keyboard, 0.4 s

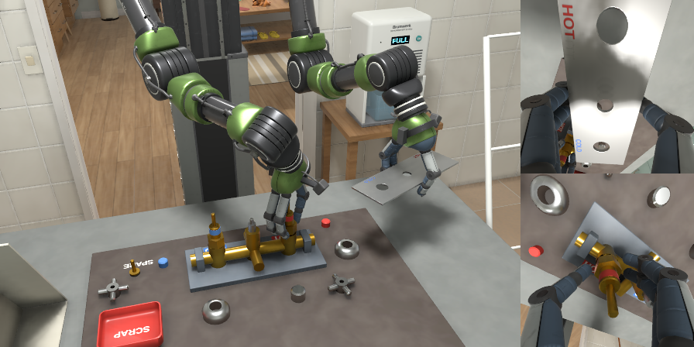R 33 599 796, -4 100 -5, -58 -6 -81, 42, tips 0 -30 146, 12 29 146, -12 29 147. L 282 540 851, 0 100 1, 59 1 -81, 56, tips 0 38 145, 12 -35 146, -12 -35 146. Base. Camera 693, -2 51 86, 100 4 0

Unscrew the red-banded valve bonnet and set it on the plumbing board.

R> e48 L> x15
